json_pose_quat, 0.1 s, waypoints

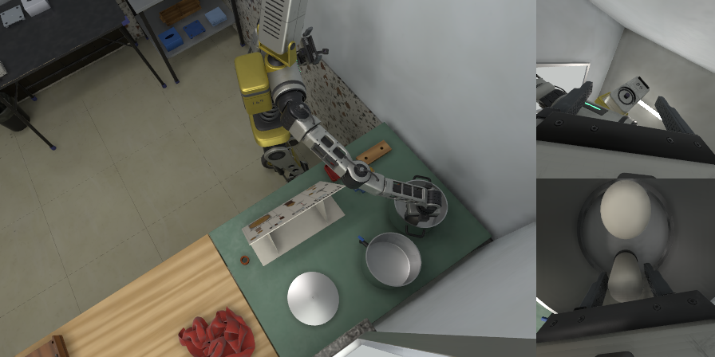R 452 -595 83, 0 0 -100, 97 -25 0, 62. L 219 149 366, 10 -47 88, -10 87 47, 110. Base. Camera -82 -913 1525, -1 40 -92, 97 -20 -10
{"right": {"position": [0.452, -0.595, 0.083], "rotation": [0.002, 0.792, 0.611, -0.002], "gripper": 0.062}, "left": {"position": [0.219, 0.149, 0.366], "rotation": [0.967, 0.243, 0.036, 0.063], "gripper": 0.110}, "base": [0.000, 0.000, 0.000]}

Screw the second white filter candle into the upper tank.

{"right": {"position": [0.452, -0.595, 0.082], "rotation": [0.002, 0.511, 0.859, -0.001]}, "left": {"rotation": [0.967, 0.245, 0.034, 0.061]}}
